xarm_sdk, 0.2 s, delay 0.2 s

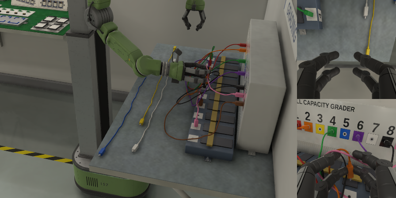R 480 -248 128, 99 16 -7, 17 -97 18, 22, tips 19 -18 147, 18 20 146, -18 18 148, -18 -3 144. L 371 188 152, 0 1 -100, -100 2 0, 28, tips 18 22 146, 18 -23 147, -18 -21 146, -18 21 146. Base. Camera 528 -1503 816, -18 81 -55, 97 23 2
right.set_servo_cartesian([479.9, -248.4, 128.4, 111.4, -78.7, 77.9])
right.set_gripper_position(147)
right.move_thumb(18.6, -18.2, 146.7)
right.move_index(18.4, 19.6, 146.4)
right.move_middle(-18.4, 18.3, 147.9)
right.move_ring(-18.4, -3.0, 144.0)
left.set_servo_cartesian([370.6, 188.3, 151.6, 179.9, 0.6, -91.0])
left.set_gripper_position(190)
left.move_thumb(18.1, 21.6, 146.5)
left.move_index(18.4, -22.6, 146.8)
left.move_middle(-18.4, -21.3, 146.2)
left.move_ring(-18.4, 21.4, 146.5)
base.move(0.0, 0.0, 0.0)

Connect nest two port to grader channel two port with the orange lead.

right.set_servo_cartesian([479.5, -248.3, 128.7, 111.3, -78.7, 78.1])
right.set_gripper_position(151)
right.move_thumb(18.6, -19.1, 146.9)
right.move_index(18.4, 19.3, 146.3)
right.move_middle(-18.4, -39.3, 100.8)
right.move_ring(-18.4, 41.0, 98.4)
left.set_servo_cartesian([370.1, 188.1, 151.9, 180.0, 0.6, -91.0])
left.set_gripper_position(189)
left.move_thumb(18.1, 22.1, 146.5)
left.move_index(18.4, -22.4, 146.8)
left.move_middle(-18.4, -21.1, 146.3)
left.move_ring(-18.4, 21.3, 146.5)
base.move(-55.6, 1.1, 0.0)
